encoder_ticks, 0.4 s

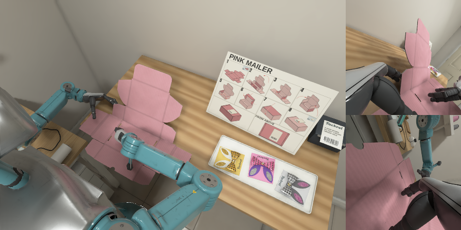R joints 64 24 -88 117 26 -55 0, 413 53 24, 49 3 -87, 0 100 3, 96, tips 17 -11 123, 23 95 127, 4 107 125. L joints 30 34 -9 65 110 -86 -9, 468 241 39, -46 -85 -26, -89 45 10, 96, tips 15 13 123, 21 -104 125, 4 -106 125. Torso joints 262. Base. Camera 141 -369 873, 46 31 -83, 49 -87 -6
2779,2322,1052,3384,2344,1420,2052,96,17,-11,123,23,95,127,4,107,125,2389,2437,1948,2785,3301,1073,1949,96,15,13,123,21,-104,125,4,-106,125,262,0,0,2048

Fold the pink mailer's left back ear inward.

2846,2306,1072,3284,2672,1452,1971,96,16,-12,123,21,105,124,4,106,125,2389,2437,1947,2785,3299,1074,1949,96,15,12,123,21,-105,125,3,-106,126,262,0,0,2048
